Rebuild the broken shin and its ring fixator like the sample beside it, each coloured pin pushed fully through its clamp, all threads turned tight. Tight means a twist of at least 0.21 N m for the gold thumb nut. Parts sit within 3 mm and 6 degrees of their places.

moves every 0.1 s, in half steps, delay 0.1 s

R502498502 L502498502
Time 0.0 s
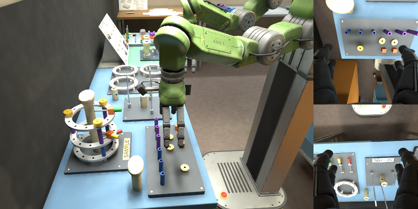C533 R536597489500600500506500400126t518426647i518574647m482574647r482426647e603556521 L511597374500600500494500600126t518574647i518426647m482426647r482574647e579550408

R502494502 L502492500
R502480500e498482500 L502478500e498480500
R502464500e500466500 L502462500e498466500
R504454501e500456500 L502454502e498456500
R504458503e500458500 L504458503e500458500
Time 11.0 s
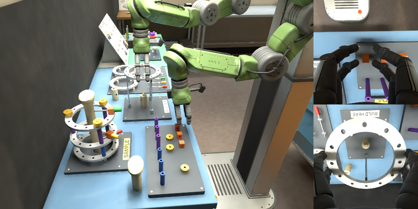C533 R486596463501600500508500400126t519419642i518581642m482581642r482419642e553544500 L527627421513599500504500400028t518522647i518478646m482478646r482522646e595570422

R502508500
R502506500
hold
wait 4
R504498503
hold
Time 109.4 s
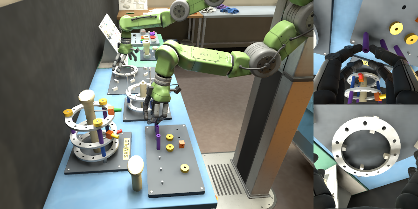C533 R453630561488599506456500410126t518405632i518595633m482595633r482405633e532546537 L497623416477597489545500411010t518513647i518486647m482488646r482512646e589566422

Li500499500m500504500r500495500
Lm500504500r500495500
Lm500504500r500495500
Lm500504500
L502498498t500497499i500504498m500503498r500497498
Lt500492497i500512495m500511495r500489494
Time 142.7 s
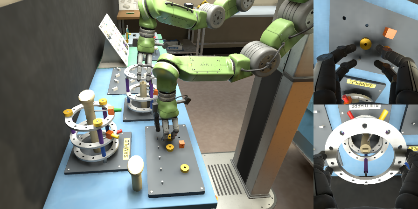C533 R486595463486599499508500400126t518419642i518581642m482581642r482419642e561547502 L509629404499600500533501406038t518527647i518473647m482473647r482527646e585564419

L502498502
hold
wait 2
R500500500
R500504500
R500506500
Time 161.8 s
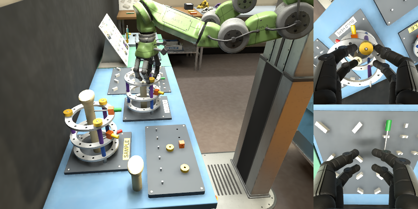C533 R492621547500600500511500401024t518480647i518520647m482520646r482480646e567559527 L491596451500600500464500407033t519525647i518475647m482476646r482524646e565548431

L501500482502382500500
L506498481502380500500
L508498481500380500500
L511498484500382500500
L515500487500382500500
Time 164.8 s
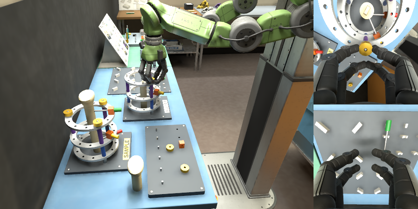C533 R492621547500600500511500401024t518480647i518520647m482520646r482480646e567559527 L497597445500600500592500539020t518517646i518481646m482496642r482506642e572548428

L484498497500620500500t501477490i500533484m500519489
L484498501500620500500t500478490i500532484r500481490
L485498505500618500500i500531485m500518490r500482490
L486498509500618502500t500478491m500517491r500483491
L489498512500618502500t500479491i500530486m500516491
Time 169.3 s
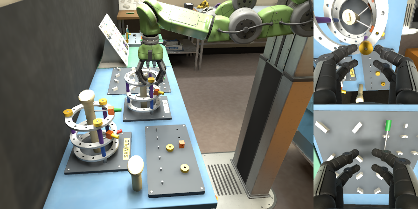C533 R492621547500600500511500401024t518480647i518520647m482520646r482480646e567560527 L496596445499600500598501518033t518524647i518476647m482476646r482525647e572540428

L519500506502382500500e510506500
L517502509502382500500e508506502
Re498498500 L514502513500382498500e506510503
L511502514500380498500e501506504
L508500514500392500500t500495500i500505500m500505500r500495500
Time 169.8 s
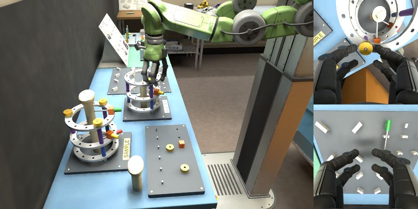C533 R492621547500600500511500401024t518480647i518520647m482520646r482480646e567560527 L500597448500600500533500594033t518524647i518476647m482476646r482525647e574542428

L504500511500416500500
L502500509500446500500t500495500i500505500r500495500e498496502
Lt500495500i500505500m500505500r500495500e498504502
Lt500500499i500501500m500505500r500495500
L502498498502500500500t500493497i500510496m500509497r500491496
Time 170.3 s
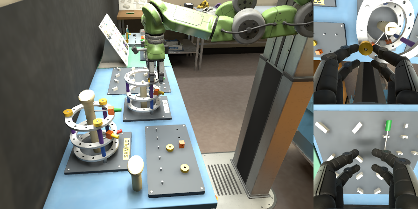C533 R492621547500600500511500401024t518480647i518520647m482520646r482480646e567560527 L500597450500600500491500600024t518519647i518480647m482483646r482518647e574541429

Lt500481491i500527487m500524488r500476488
Lt500471486i500539477m500534479r500465478
L501498496500512502500t500472486i500539478r500472483
L502496492500536502500t500472486m500523486r500477486
L500496488500566500500t500474487i500537479m500522487r500478487
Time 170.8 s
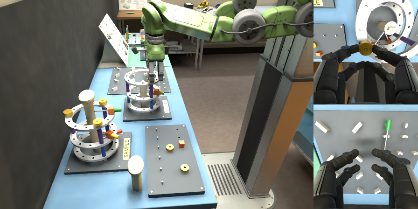C533 R492621547500600500511500401024t518480647i518520647m482520646r482480646e567560527 L500597449499600501501499600019t518517646i518482646m482495641r482505641e575542429

L497496485500594500500i500536480m500521488r500479488
L493496482500610502500t500475488i500535481m500520489r500480489
L491496484500618502500i500534482r500481489
L488496488500620502500t500476489i500534483m500519490r500481490
L485498491500618502500t500477489i500533483m500518490r500482490
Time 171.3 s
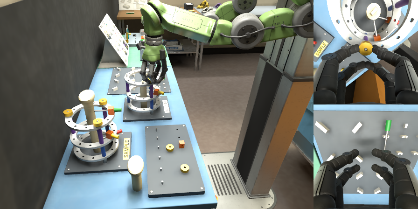C533 R492621547500600500511500401024t518480647i518520647m482520646r482480646e567560527 L498597446500600500582500557019t518517646i518482646m482495641r482505641e573545428

L485498493500618502500t500477490i500532484r500483491
L482496497500618502500t500478490m500517491
L484496501500620500500i500531485m500516491r500484491
L485498505500620500500t500479491i500530486m500516492r500485492
L486498509500618502500m500515492
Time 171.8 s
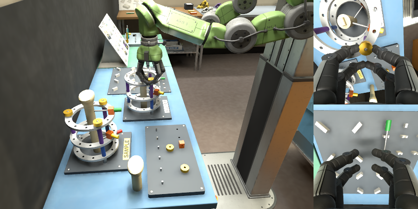C533 R492621547500600500511500401024t518480647i518520647m482520646r482480646e567560527 L494597445500600500590500456020t518517646i518482646m482494642r482505642e568548429

L489498512500618502500t500480491i500529486r500486492
L493498515500620500500m500514492
L495498517500620500500i500528487m500514493r500487493
L499498518500618500500
L503498517500618502500
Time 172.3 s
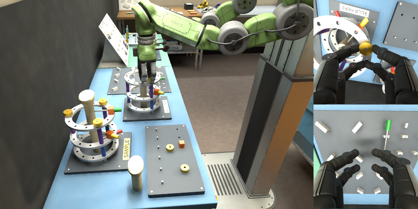C533 R492621547500600500511500401024t518480647i518520647m482520646r482480646e567560527 L491597449500600500506500400020t518518646i518482646m482494642r482505642e564551431

L507498516500618502500
L511498516500618500500
L514498513500618500500t500481492m500513493
L517498509500620500500
L519498506500620500500
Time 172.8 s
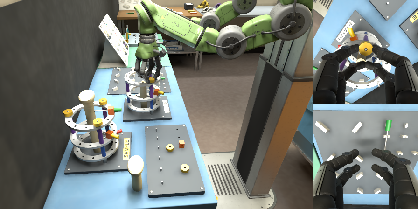C533 R492622547500600500511500401024t518480647i518520647m482520646r482480646e567560527 L493597453499600500416500446020t518518646i518482646m482494642r482505642e565555432

L520498504500618500500i500527487
L520498500500618500500r500488494
L521498496500618500500i500527488e511502496
L520498492500618500500e515500495
L517498487498620502500e513504494
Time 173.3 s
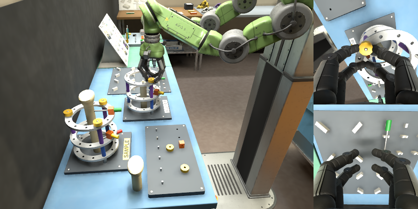C533 R492621547500600500511500401024t518480647i518520647m482520646r482480646e567559527 L498597453500600501412500547020t518518646i518482646m482494642r482505642e568558431

Re498502500 L515498487498606502500t500490497i500514495m500507497r500494497e507514495
L511498488500584500500t501500500i500501500m500501500r500499500
Lt500501500i500499500m500499500r500501500
L500498500500490500500t500501500i500499500m500498500r500501500
L495498505500440500500t499502500i500498500m500498500r500502500
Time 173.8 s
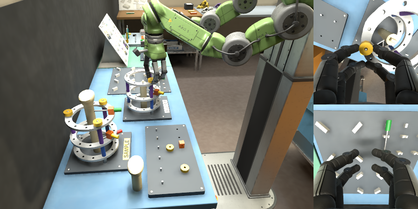C533 R492621547500600500511500401024t518480647i518520647m482520646r482480646e567559527 L499597452500600500448499585024t519520647i518480647m482492643r482507642e570560431

L492498509500404500500i500498500m500498500r500502500
L490496510500386500500t500505499i500495499m500490502r500511502
L486494508500380500500t500505500i500495500m500487503r500513503
L485494503500380500500t500503500i500497500m500488503r500513503
L484498499500380500500t500500501i500499500m500492502r500509502
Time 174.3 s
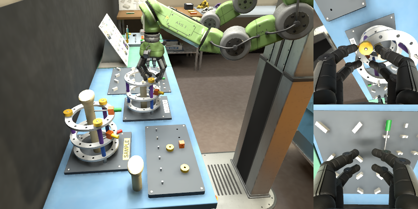C533 R492621547500600500511500401024t518480647i518520647m482520646r482480646e567559527 L496597454500600500400500506035t518526647i518475647m482481645r482519645e567554432

L485498495502380500500t500499500i500501500m500495501e490484500
L485498491502380500500m500497501r500503501e488486500
Re498504502 L488498488500380500500
L491500486500380500500
L493500482500380500500
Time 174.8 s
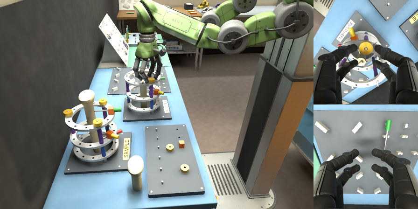C533 R492622547500600500511500401024t518480647i518520647m482520646r482480646e567560527 L492597452500600500448500415033t518525647i518476646m482476647r482524646e565549431

L496498481500380500500
L502498480500380500500
L506498481500380500500
L510498482500380500500
L511498484500380500500
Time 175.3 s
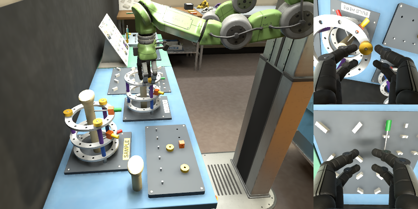C533 R492621547500600500511500401024t518480647i518520647m482520646r482480646e567560527 L492597447500600500550500413033t518525647i518476646m482476647r482524646e566544430

L515500487500380500500e516492493
L516502489500380500500
L520504492500380500500
L521502496500380500500
L518500500500392500500t500494500i500505500m500506500r500495500
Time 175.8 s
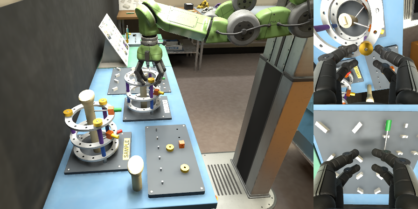C533 R492621547500600500511500401024t518480647i518520647m482520646r482480646e567560527 L496597445500600500600500502033t518525647i518476646m482476647r482524646e571541428

Re498498500 L514500501502414500500t500489500i500511500m500511500r500489500e511504498
L510500502500446500500t500488500i500512500m500512500r500488500e506510499
L506500499500474500500t500498499i500504499m500504499r500496499e502506500
Lt500486493i500521490m500518491r500483491
Lt500475486i500537478m500531480r500470481
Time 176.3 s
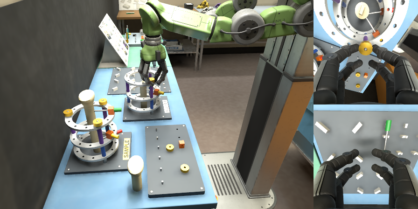C533 R492621547500600500511500401024t518480647i518520647m482520646r482480646e567559527 L498597445500600500589500545021t518518647i518481647m482488645r482512645e573541428

Lt500469482i500542472m500535475r500465476
L500496500500514500500i500541473m500527481r500473481
L496496497500536502500t501467481i500544472m500529480r500471480
L490496498500564502500t501468482r500471481
L486496497500592500500
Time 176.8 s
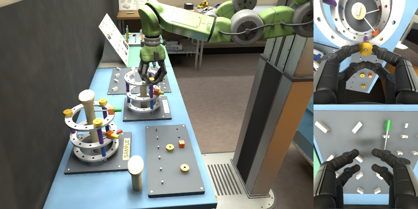C533 R492621547500600500511500401024t518480647i518520647m482520646r482480646e567559527 L497598445500600500598500522019t519517646i518482646m482496641r482505641e572542428

L484496501500610500500
L483496505500616500500
L486496509502616500500
L488496512502618500500
L489496514500618502500
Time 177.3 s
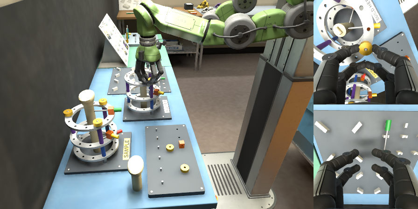C533 R492621547500600500511500401024t518480647i518520647m482520646r482480646e567559527 L492598446500600500570500429019t519517646i518482646m482495641r482505641e567545429

L493496517500618502500
L499496518500616500500
L500496518500616500500
L505496517500616500500
L509496516500616500500
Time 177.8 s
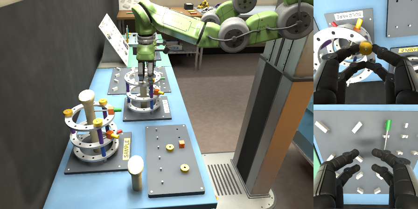C533 R492621547500600500511500401024t518480647i518520647m482520646r482480646e567559527 L491598450500600500474500403019t520517646i518482646m482495641r482505641e565549431

L511496514500618500500
L516496513500618500500
L517496509500616500500
L519496506500616500500
L520496502500618500500t498468482i501544471
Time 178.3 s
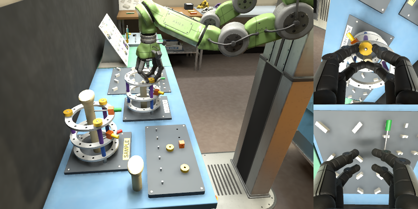C533 R492621547500600500511500401024t518480647i518520647m482520646r482480646e567559527 L494598454500600501404500473019t520517646i518482646m482495641r482505641e567553432

L521496498500618500500i501544471
L517496495498606502500i502545471
L514496492498584502500i502544471
L509496494500554500500i502545471
L505496495500526500500i502544471
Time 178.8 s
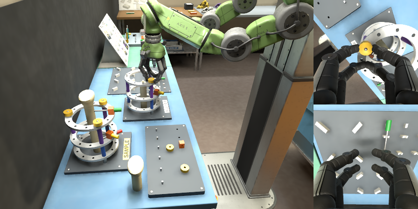C533 R492621547500600500511500401024t518480647i518520647m482520646r482480646e567559527 L498598453500600501414499551019t519517646i518482646m482495641r482505641e569557431

Li502544471e493506503
Li502545471
Li502545471
Li502545471
L500494498t499483493i501525489m500516492r500484492
Lt500499500i500501500m500501500r500499500
